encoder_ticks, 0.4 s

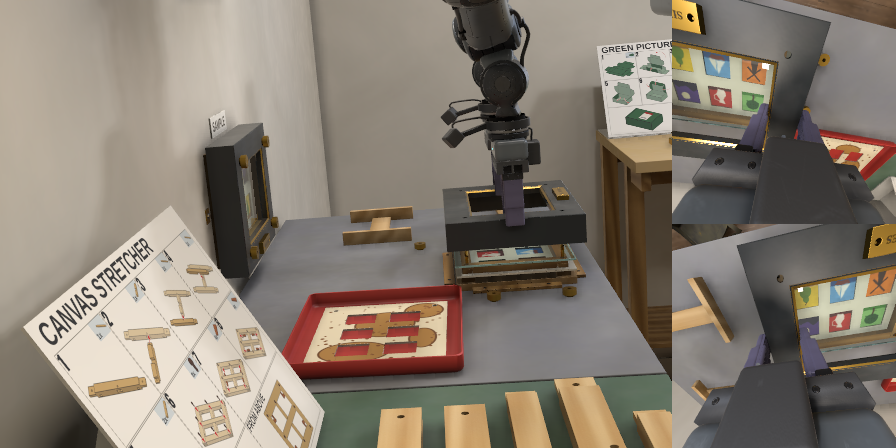R joints 90 51 -124 125 -61 -19 -22, 328 -251 1000, 1 0 -100, 0 100 0, 44. L joints 83 6 -111 105 -71 -12 9, 327 -9 1000, -1 1 -100, -1 100 1, 44. Torso joints 596. Base. Camera 431 1524 1349, 11 -97 -22, -99 -9 -10
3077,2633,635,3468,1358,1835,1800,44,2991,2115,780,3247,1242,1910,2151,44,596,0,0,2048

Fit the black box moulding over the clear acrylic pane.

3034,2634,634,3426,1385,1819,1757,34,2962,2100,762,3206,1270,1885,2124,34,596,0,0,2048
